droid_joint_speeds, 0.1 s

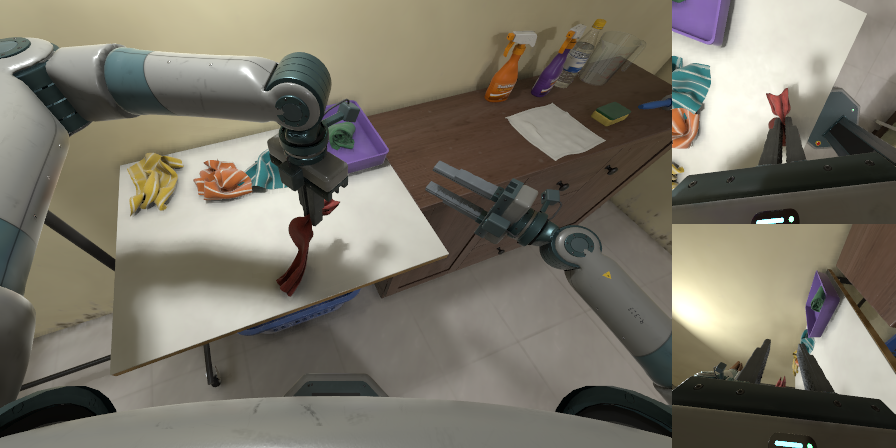R joints -6 49 -10 123 -67 22 -154, 542 -209 992, 63 77 0, 0 0 -100, 49. L joints 87 24 -89 122 88 -91 57, 459 43 976, 0 0 -100, -66 -75 0, 7. Torso joints 733. Base. Head 0 56. Camera 126 -1 1446, 56 0 -83, 0 -100 0

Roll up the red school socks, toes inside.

[0.09, -0.03, -0.09, -0.02, -0.05, 0.02, 0.02, 0.59, 0.02, -0.37, 0.04, -0.29, 0.05, -0.03, 0.38, 0.96, 0.000, 0.000, 0.000, 0.00, 0.00, 0.00]
